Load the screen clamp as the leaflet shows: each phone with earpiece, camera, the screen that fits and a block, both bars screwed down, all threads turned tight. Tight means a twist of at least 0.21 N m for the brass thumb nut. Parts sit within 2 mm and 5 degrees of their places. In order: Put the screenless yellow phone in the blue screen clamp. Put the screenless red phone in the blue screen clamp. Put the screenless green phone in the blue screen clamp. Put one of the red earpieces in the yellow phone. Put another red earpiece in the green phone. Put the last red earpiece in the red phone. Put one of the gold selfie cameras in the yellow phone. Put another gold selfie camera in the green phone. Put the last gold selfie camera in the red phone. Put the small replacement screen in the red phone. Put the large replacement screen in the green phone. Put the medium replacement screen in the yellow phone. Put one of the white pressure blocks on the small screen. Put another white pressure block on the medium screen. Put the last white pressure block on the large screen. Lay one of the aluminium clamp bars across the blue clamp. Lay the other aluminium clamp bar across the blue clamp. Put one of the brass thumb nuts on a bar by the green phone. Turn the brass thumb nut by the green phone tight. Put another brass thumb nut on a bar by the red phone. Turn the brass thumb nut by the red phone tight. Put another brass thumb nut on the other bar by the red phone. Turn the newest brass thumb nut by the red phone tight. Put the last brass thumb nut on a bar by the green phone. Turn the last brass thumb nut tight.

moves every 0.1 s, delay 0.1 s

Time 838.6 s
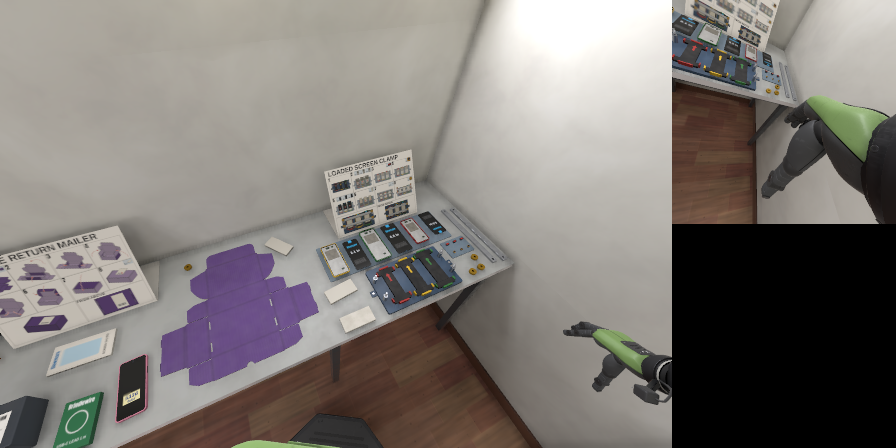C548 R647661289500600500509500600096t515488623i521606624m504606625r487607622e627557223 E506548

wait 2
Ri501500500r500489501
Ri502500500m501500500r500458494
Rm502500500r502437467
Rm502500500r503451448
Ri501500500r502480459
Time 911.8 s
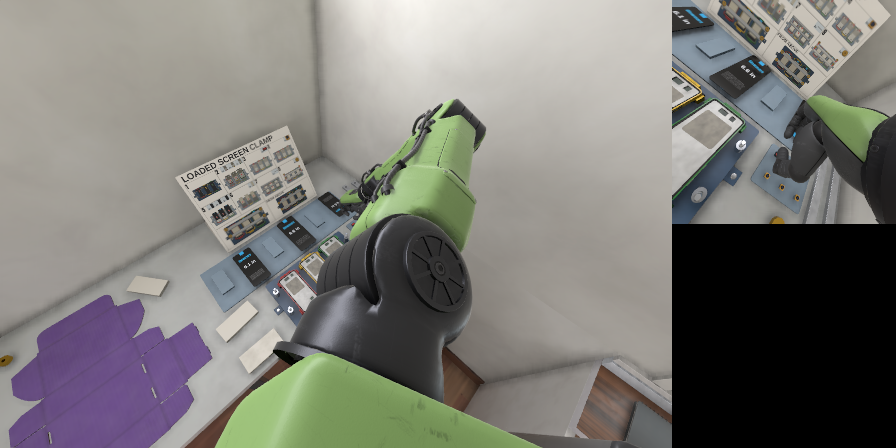C553 R516672391509599493424512564008t517531606i518564608m506543574r490540566e550562344 E432553

R531493533507506507500
R523495524506505506500
R515497515504504504500
R510499509503503502500
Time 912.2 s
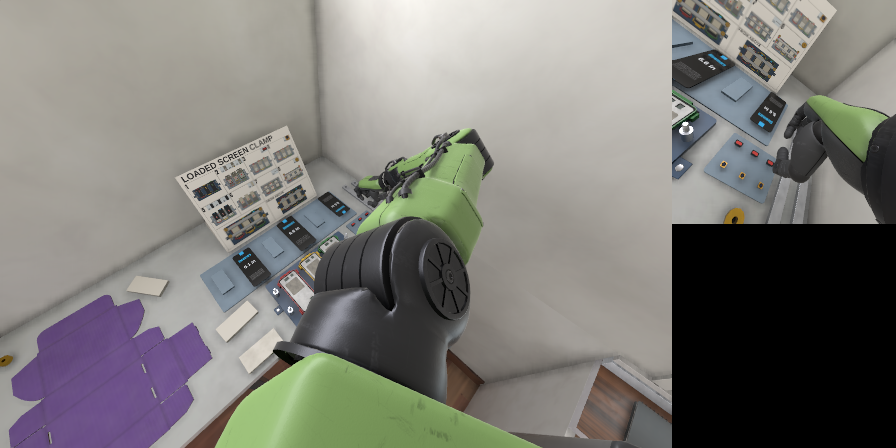C553 R528669406498600501429498571008t517530606i518564608m506543574r490540566e555571339 E432553

hold
R501500501
hold
hold
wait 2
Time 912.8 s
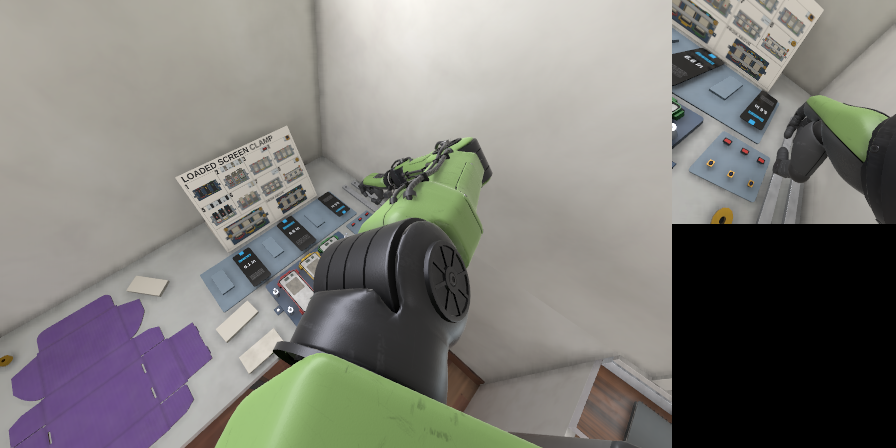C553 R530669408497600503431495572008t517530606i518564608m506543574r490540566e555573338 E432553

R499499501
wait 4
R499499500
hold
hold
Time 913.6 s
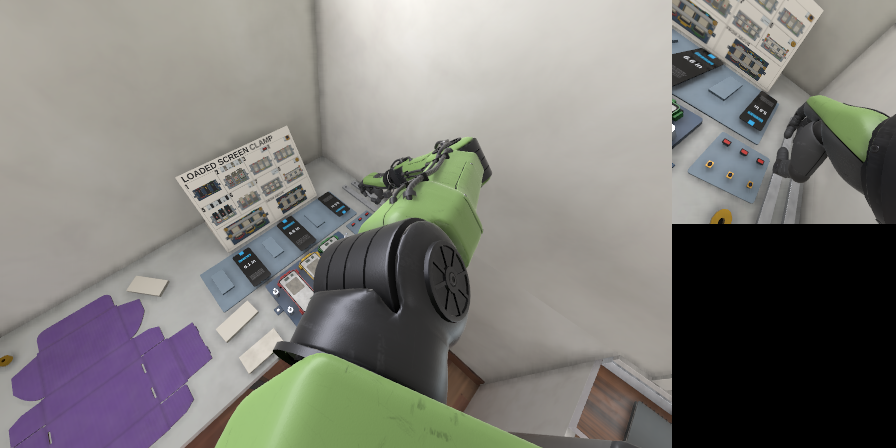C553 R530669409497600504431495572008t517530606i518564608m506543574r490540566e555573338 E432553

hold
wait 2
R500502500
R500507500e500509500
R500516500e500517500
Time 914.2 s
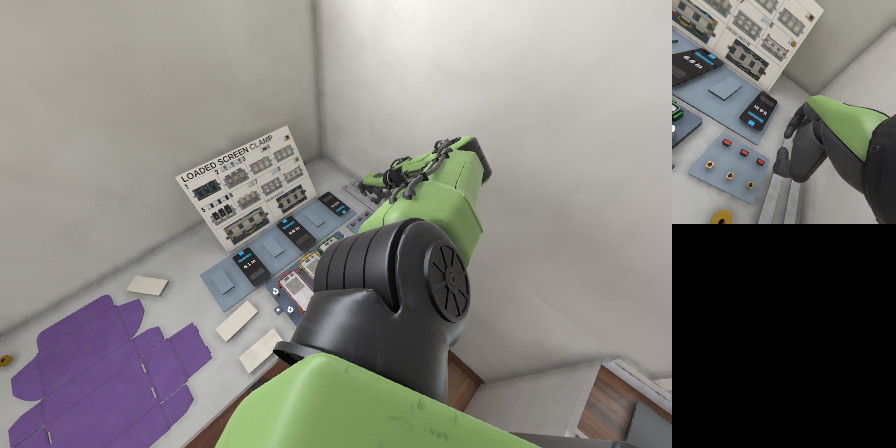C553 R530669409497600504431495572008t517530606i518564608m506543574r490540566e555572338 E432553

R500523500e501524499
R500529501e501529498
R500530501e501530497
R500527501e501527498
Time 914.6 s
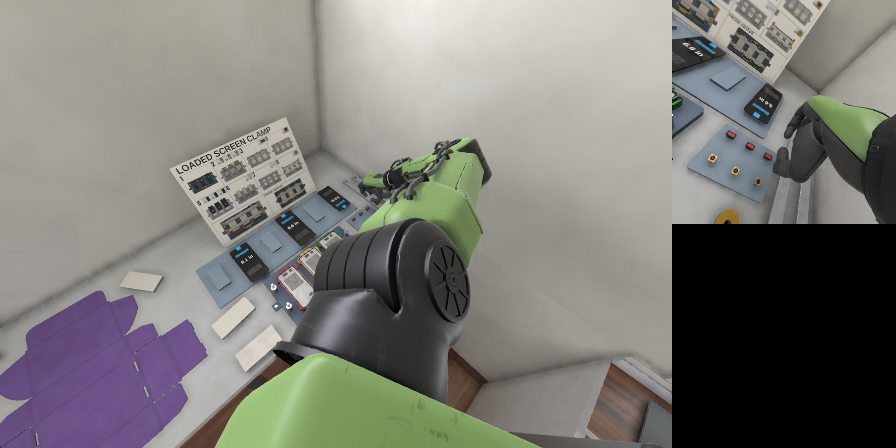C553 R530669408496600504431494573008t517530606i518564608m506543574r490540566e555572338 E432553

R499524501e500524499
R499523501e500523500
R500520501e499521501
R500513501e499514502
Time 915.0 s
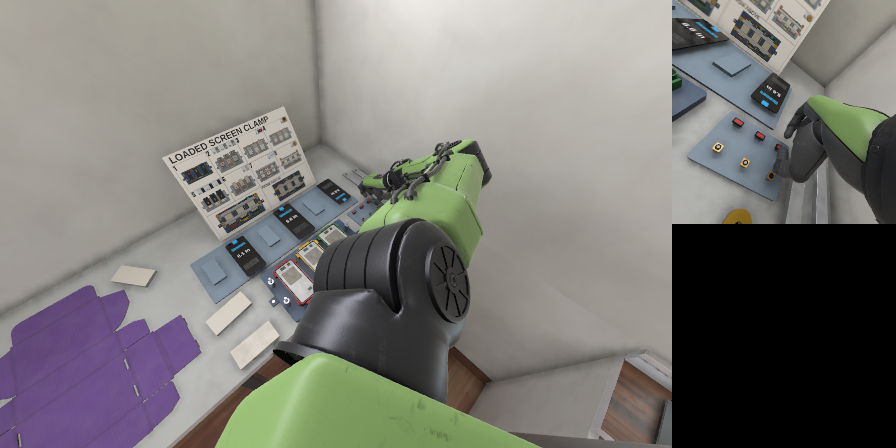C553 R530670408496600504431494573008t517530606i518564608m506543574r490540566e555573338 E432553

R500505501
hold
hold
hold
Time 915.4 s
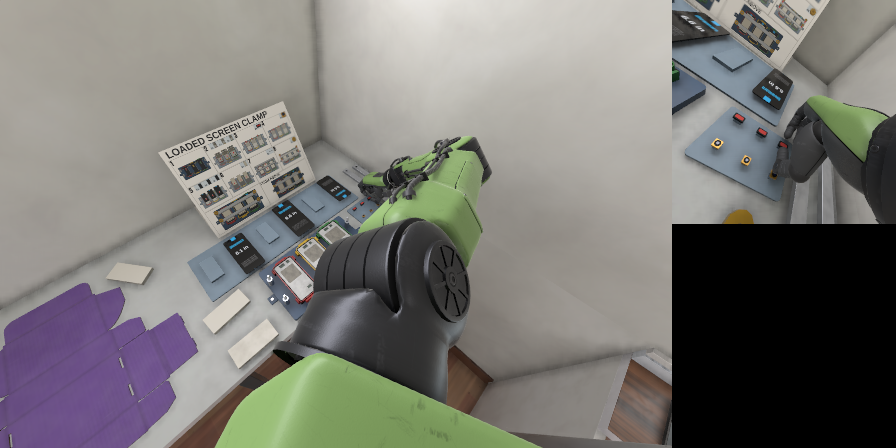C553 R530668409497600504431495572008t517531606i518564608m506543574r490540566e555573338 E432553

hold
Rt500505500i500495500
hold
Ri500495500
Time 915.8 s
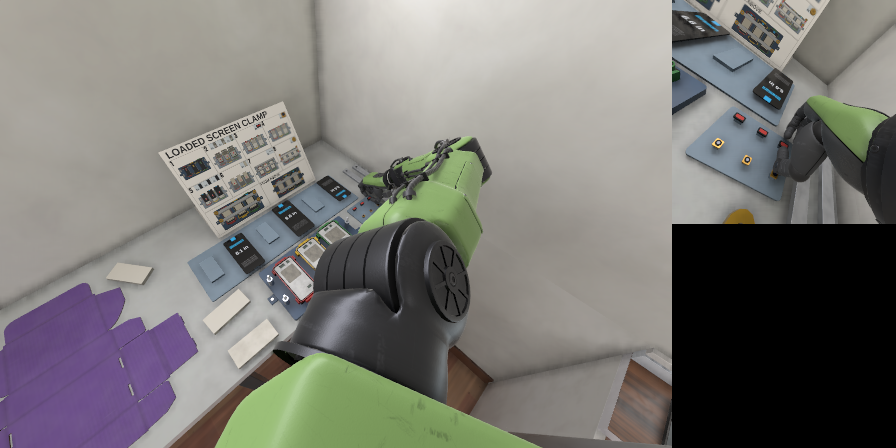C553 R530669409497600504431495572004t517533606i518561608m506543574r490540566e555573338 E432553

Ri501495500
Rt500501500i501495500
Rt500501500i501495500
Rt500502500
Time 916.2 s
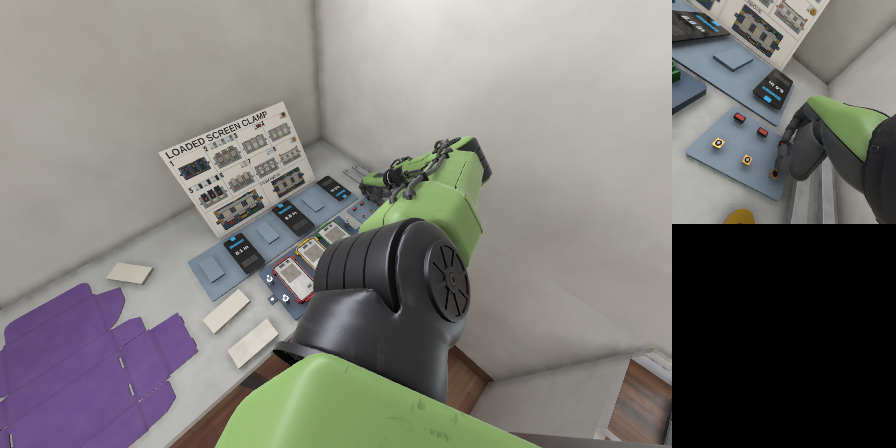C553 R530669409497600504431495572000t517536607i519556608m506543574r490540566e555573338 E432553

Rt500500498i500498498
Rt500503497i500496497m500500497r500500497
Rt501503497
Rt501505498m500500497r500500497
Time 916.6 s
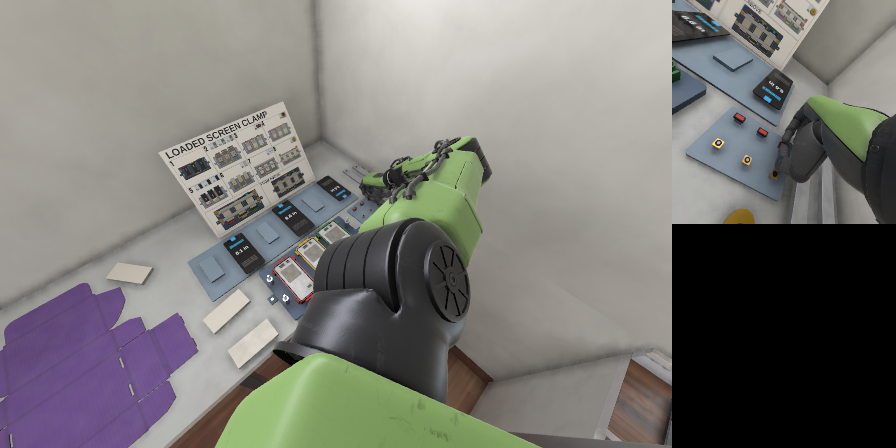C553 R530669409497600504431495572000t517535606i519554608m506543572r490540564e555573338 E432553

Rm500500497r500500497
Rm500500497
Rm500500497r500500497
hold
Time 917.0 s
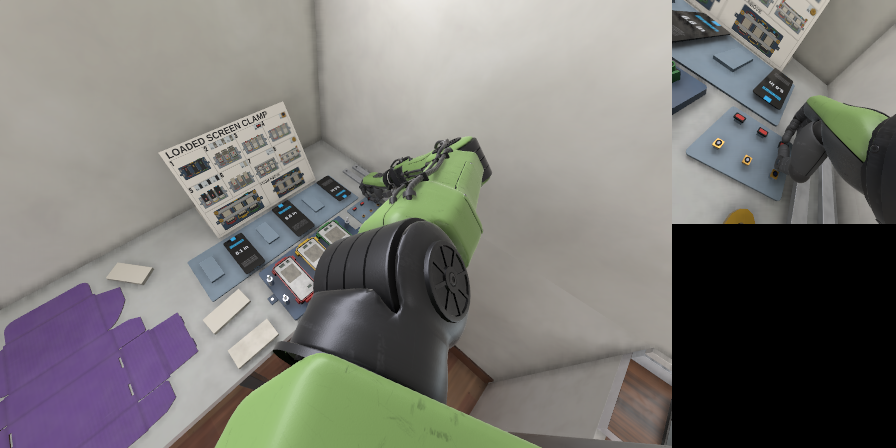C553 R530669409497600504431495572000t517535606i519555608m506544569r490540561e555573338 E432553

Rm500500497r500501498
hold
R500498500
R500492500i501496498m500501499r500501499e500493500
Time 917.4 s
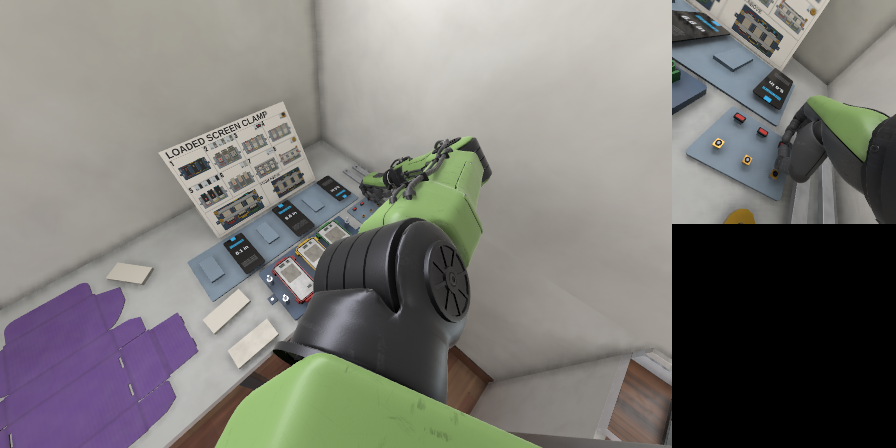C553 R530669409497600504431495572000t517535606i519555608m506544566r490541559e555573338 E432553

R500483500e500484500
R499476499e500477500
R500474498e500476500
R500478499e501478499
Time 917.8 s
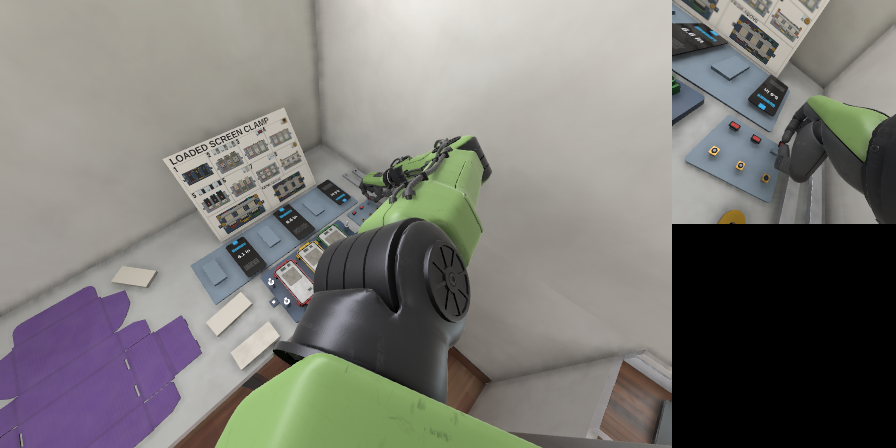C553 R530668409497600503431495572000t517535606i519555608m506544565r490542558e555574339 E432553

R500485499e501486499
hold
R500499500
hold
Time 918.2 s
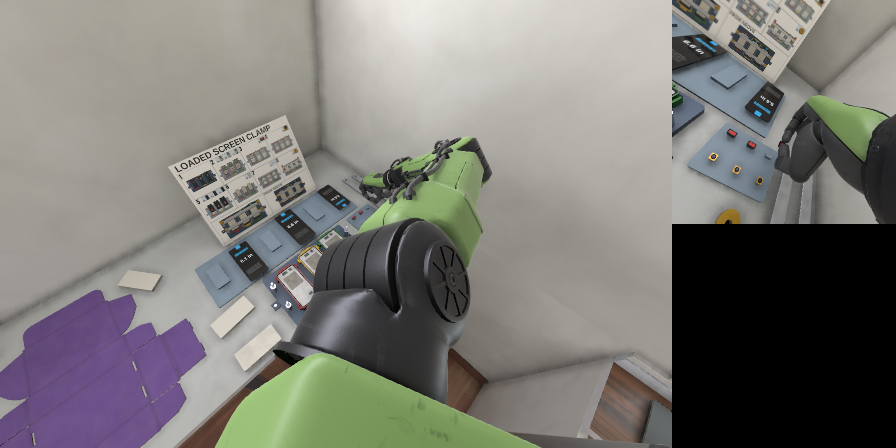C553 R530669409496600504431495572000t517535606i519555608m506544565r490542558e555573338 E432553

hold
hold
R486499499501499500500
R471499497501497500500
R457498493502496499500
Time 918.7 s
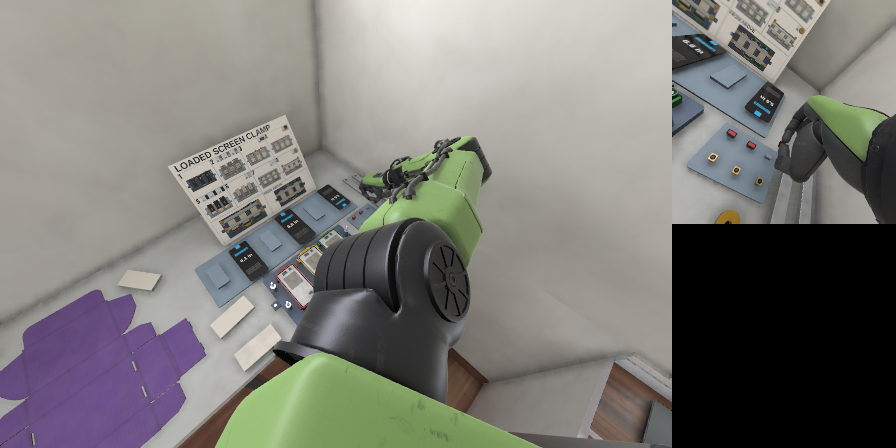C553 R528669409496600504431495572000t517535606i519555608m506544565r490542558e555573339 E432553

R450497488502495499500
R446497483502495499500
R448497478503496499500
R451498472
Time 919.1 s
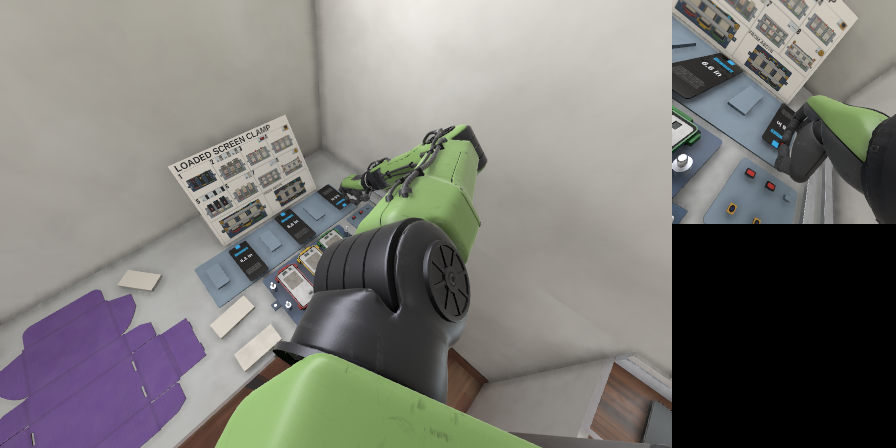C553 R509668404497600506426494567000t517535606i519555608m506544565r490542558e552569342 E432553

R454498467502498500500
R458499462501500501500
R463498458501501501500
R469498453500502501500
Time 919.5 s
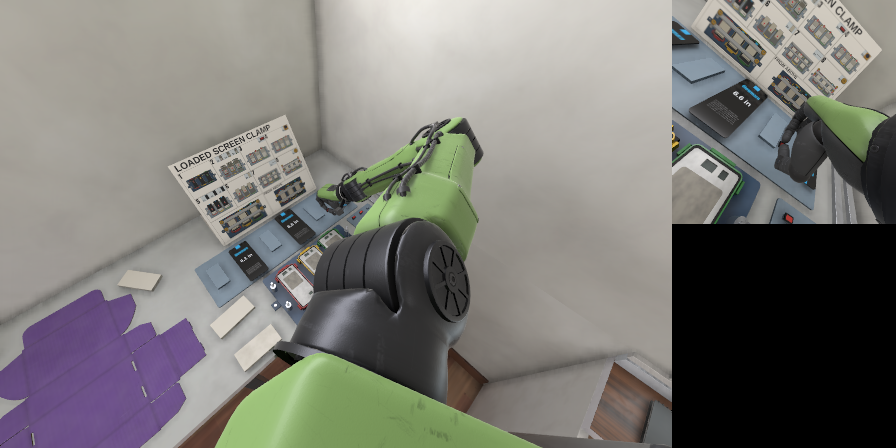C553 R490667391498600509425492565000t517535606i519555608m506544565r490542558e550567343 E432553

R474498450499503502500
R479497448498504502500
R483495449497505502500
R488494456497504501500
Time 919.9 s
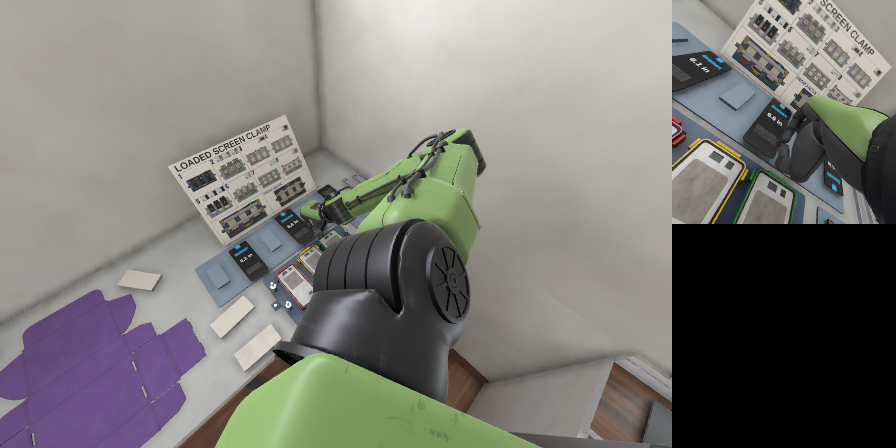C553 R479666371496600509428491569000t517535606i519555608m506544565r490542558e553571340 E432553

R492494466498504501500
R496495477498502501500
R498497485498501501500
hold
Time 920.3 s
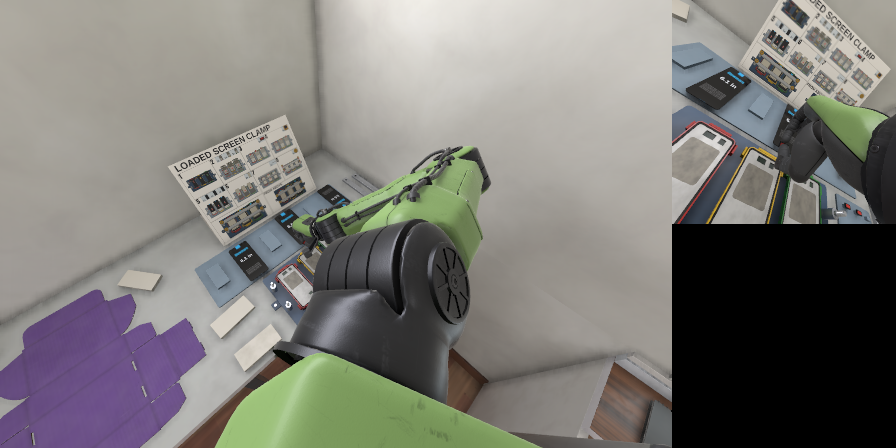C553 R475664356495600506432492573000t517535606i519555608m506544565r490542558e556576337 E432553

R500500498
R500500499500500500500
hold
hold
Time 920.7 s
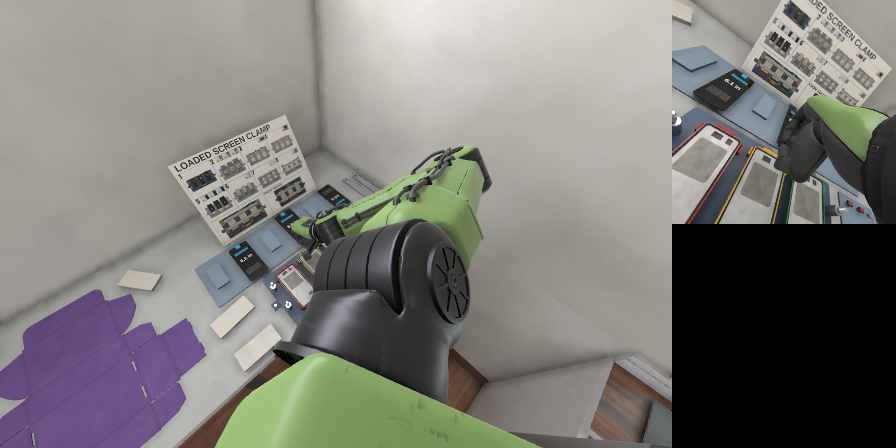C553 R475664355495600505432493573000t517535606i519555608m506544565r490542558e556576336 E432553

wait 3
R501500500
hold
hold
R500500500
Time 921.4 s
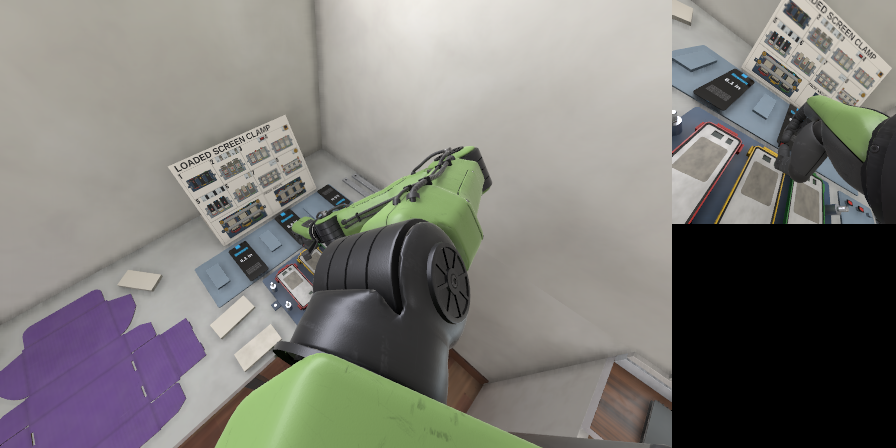C553 R475664354495600505432493573000t517535606i519555608m506544565r490542558e556576336 E432553

hold
R500501500
R500505500e501507498
R500513499e501516498
R500521499e502525496
R499526500e503531493
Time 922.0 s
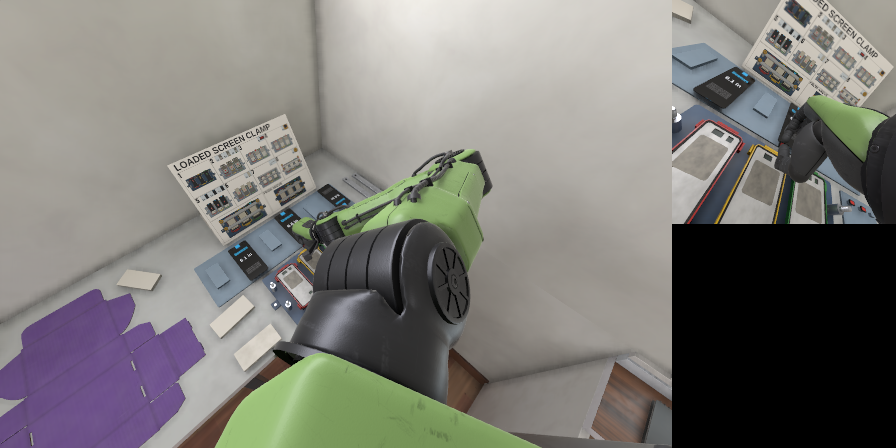C553 R475664355495600505432493573000t517535606i519555608m506544565r490542558e557577335 E432553

R499525501e502529495
R499520500e499521501
R500512500e495507509
Re496500508
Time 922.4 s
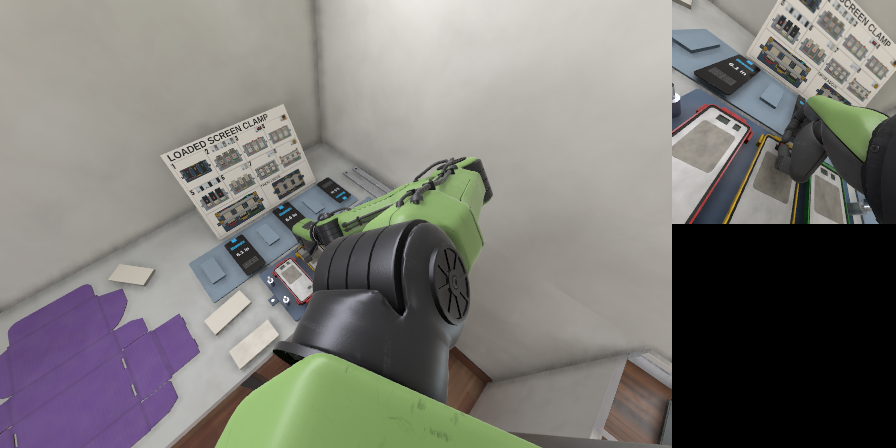C553 R475665354495600505432493573000t517535606i519555608m506544565r490542558e557580334 E432553

hold
hold
hold
hold
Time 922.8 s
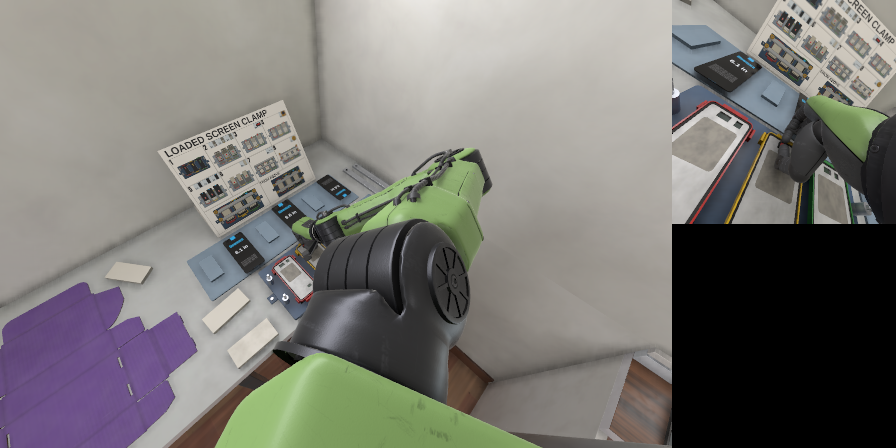C553 R475664355495600505432493573000t517535606i519554608m506544565r490542558e556577336 E432553

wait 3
R500500499
hold
hold
R500500499
hold
hold
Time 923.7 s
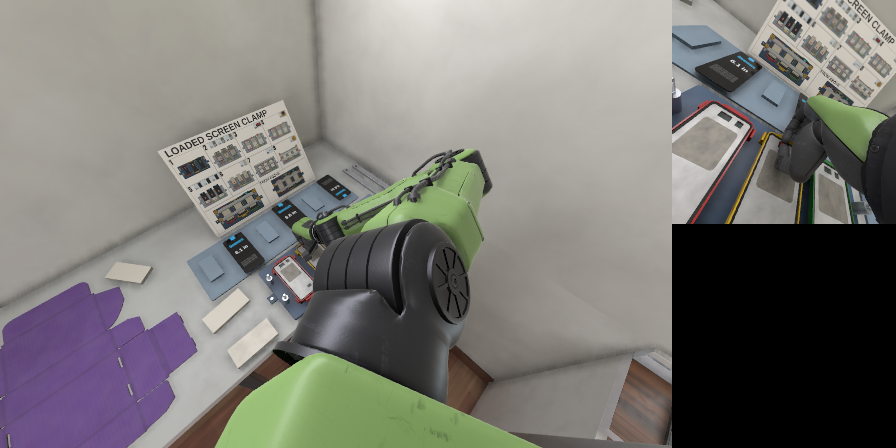C553 R475664354495600505432493573000t517535606i519554608m506544565r490542558e557577336 E432553

hold
Rt500502499i500498499
Rt500501500i500499500
Rt500498500i500502500
Rt500497501i500503500
Rt500497500i500503500
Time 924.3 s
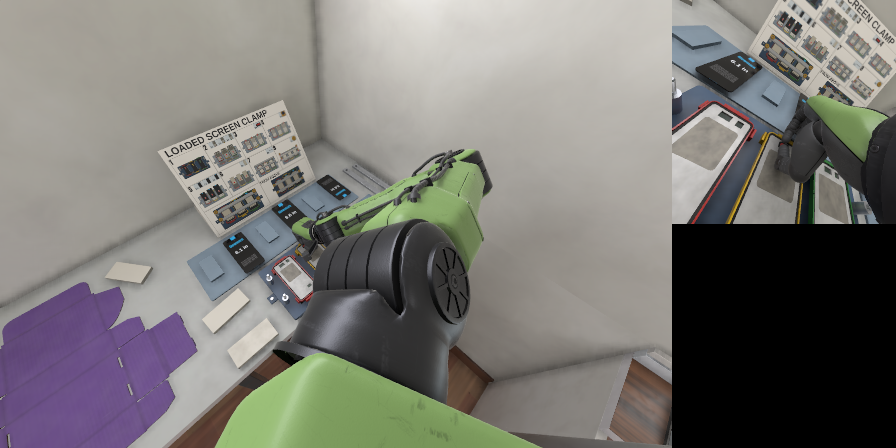C553 R475664354495600505432493573000t517534606i519555608m506544565r490542558e557577336 E432553

Rt500501500i499504500m500499504r500499503
Rt500501499
hold
Ri500501500r500500501
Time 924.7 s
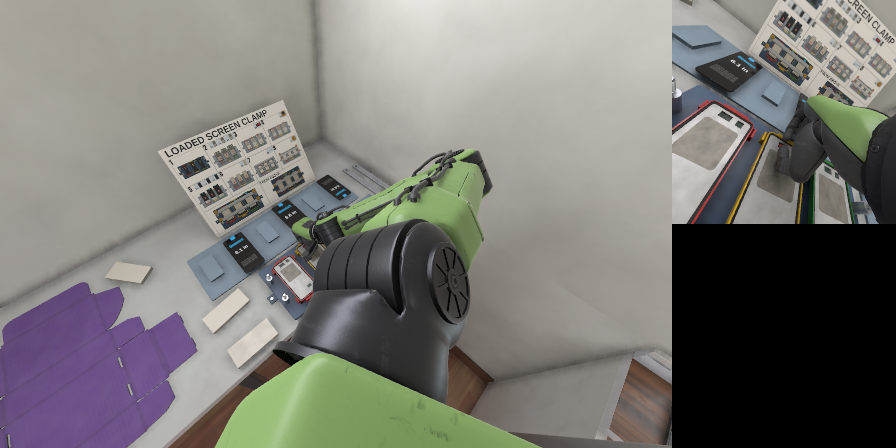C553 R475664354495600505432493573003t517533607i518559608m506544568r490541560e557577336 E432553

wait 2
R500498500
R500492500e499492501
R500484500m500500502r500500502e500485500
R501477500m500500504r500499503e500477501
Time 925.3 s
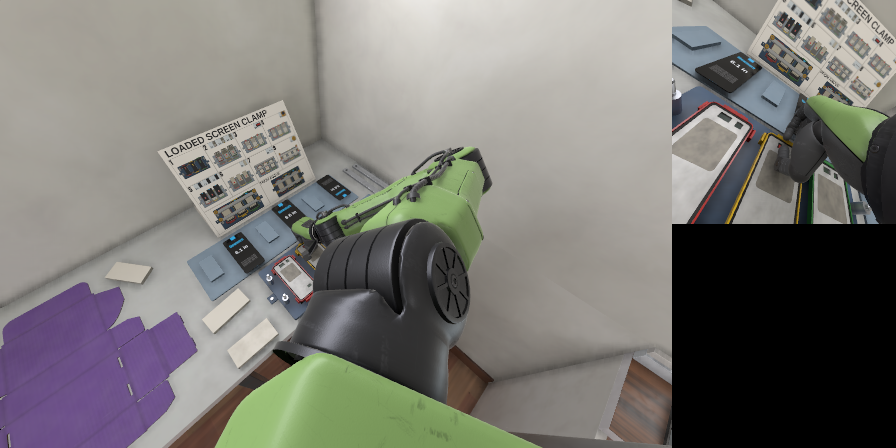C553 R475664354495600505432493573003t517533606i518560608m506543569r490541561e556576336 E432553

R501472499m500499503r500499504e497469505
R501470499m500500502e495465508
R500473500m500500502r500500502e497470505
R501475500501500500500e499475501
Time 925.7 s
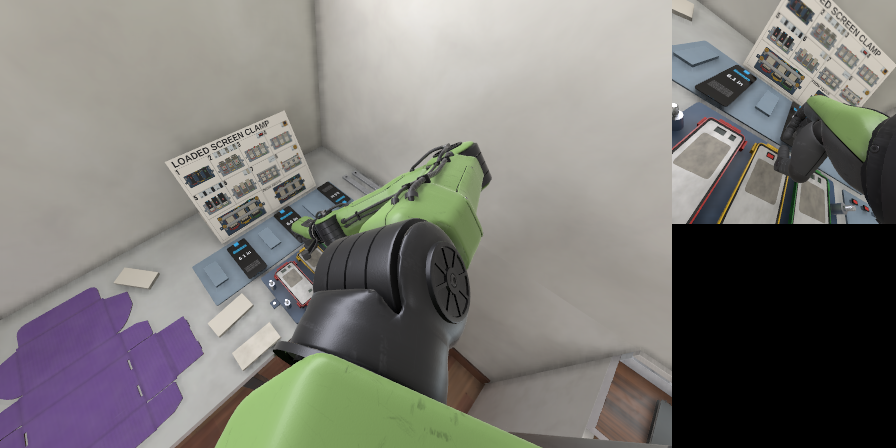C553 R475663354496600504432494573003t517533606i518560608m506543572r490540565e555574338 E432553

R501476500e500476500
R501476500m500501501e501478499
R500481500e505487493
R500489500e505496492
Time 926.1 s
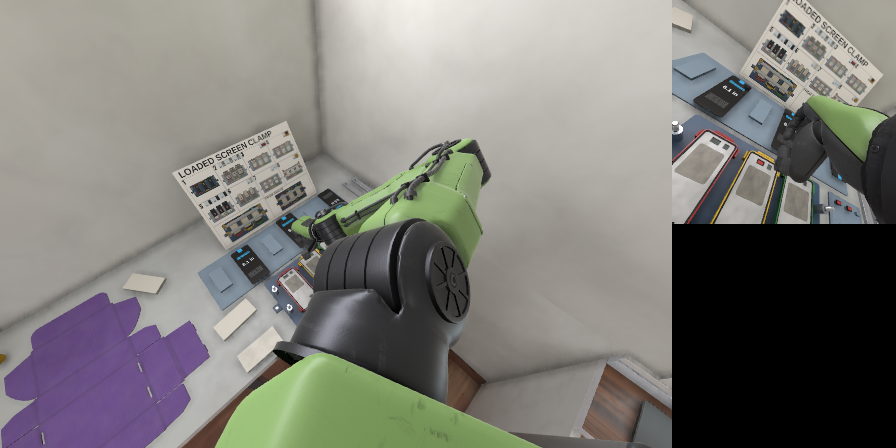C553 R475662354496600505432494573003t517533606i518560608m506543574r490540566e555574338 E432553

hold
hold
hold
hold
